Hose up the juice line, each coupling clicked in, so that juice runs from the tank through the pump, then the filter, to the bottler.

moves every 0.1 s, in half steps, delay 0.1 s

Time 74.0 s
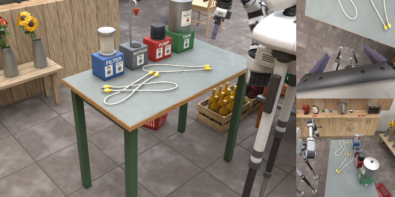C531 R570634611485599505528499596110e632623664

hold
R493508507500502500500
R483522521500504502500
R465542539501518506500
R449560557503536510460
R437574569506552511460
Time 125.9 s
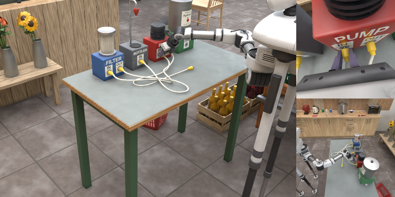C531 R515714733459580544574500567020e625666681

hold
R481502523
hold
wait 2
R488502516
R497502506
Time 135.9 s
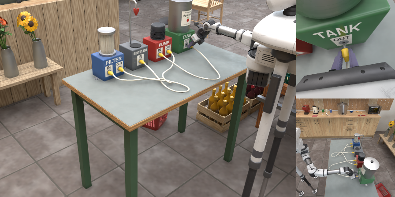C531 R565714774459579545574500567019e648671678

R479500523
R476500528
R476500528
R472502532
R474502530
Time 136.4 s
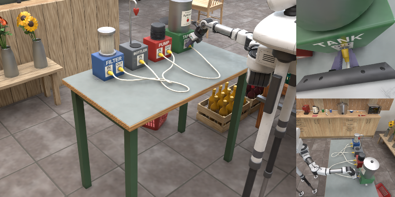C531 R562714777460581542574501568020e640671680

hold
hold
R488502516
R495502509
R498502502
R502502500
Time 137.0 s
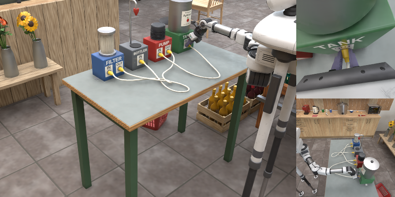C531 R562714777460581543574501567019e640671680

R502502498
hold
hold
R502502498502500502517
hold
hold
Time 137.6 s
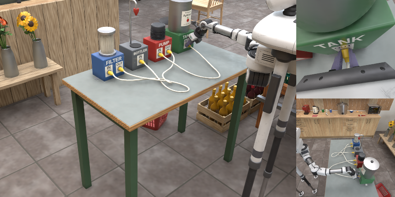C531 R562714777459580545574500567019e642671680

hold
hold
hold
R502498500
R507484495
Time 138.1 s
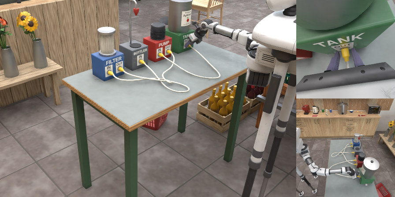C531 R562714777459579545574500567036e643672680

R514466486500500500540
R528440470500500500540
R540420456500500500540
R555410444500500500540
R558412438500500500540
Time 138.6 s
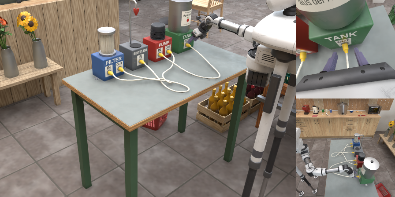C531 R568701770459579546574500567059e651666677

R556424440498500500540
R548440449498500500529
R533460463
R521476477
R509488491
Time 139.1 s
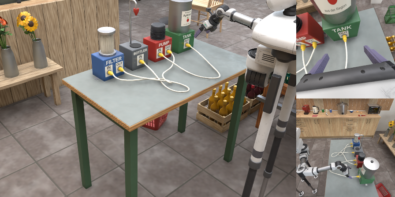C531 R580686757459579545574500567110e667656669

hold
R500500500
hold
hold
hold
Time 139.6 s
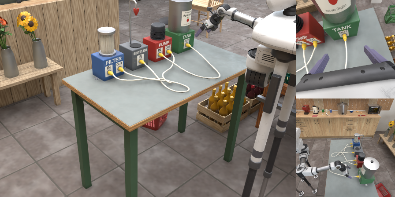C531 R581685757459579545574500567110e668655668

hold
hold
hold
hold
hold
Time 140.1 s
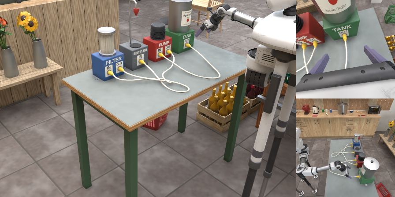C531 R581685757459579545574500567110e668655668

done
